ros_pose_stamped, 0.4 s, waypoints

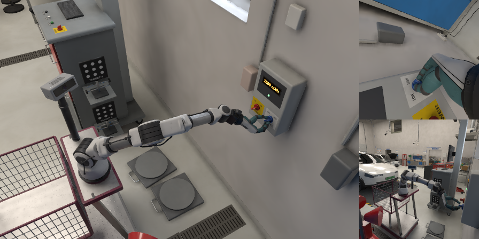R 1114 -458 1168, 99 -9 8, -1 -71 -71, 15, tips 14 31 123, 16 60 125, 4 61 125, -13 63 122. Camera 233 -1128 2196, 34 62 -71, 87 -49 0
pose: {position: {x: 1.1144, y: -0.4578, z: 1.1679}, orientation: {x: -0.612, y: 0.290, z: -0.691, w: 0.252}}
gripper: {position: 0.0148}
thumb: {thumb_x: 0.0140, thumb_y: 0.0309, thumb_z: 0.1230}
index: {index_x: 0.0156, index_y: 0.0601, index_z: 0.1253}
middle: {middle_x: 0.0035, middle_y: 0.0612, middle_z: 0.1252}
ring: {ring_x: -0.0126, ring_y: 0.0627, ring_z: 0.1220}

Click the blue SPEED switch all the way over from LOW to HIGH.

pose: {position: {x: 1.0560, y: -0.4599, z: 1.1679}, orientation: {x: -0.613, y: 0.290, z: -0.691, w: 0.251}}
gripper: {position: 0.0346}
thumb: {thumb_x: 0.0147, thumb_y: 0.0207, thumb_z: 0.1239}
index: {index_x: 0.0195, index_y: 0.0723, index_z: 0.1250}
middle: {middle_x: 0.0040, middle_y: 0.0731, middle_z: 0.1250}
ring: {ring_x: -0.0126, ring_y: 0.0736, ring_z: 0.1221}
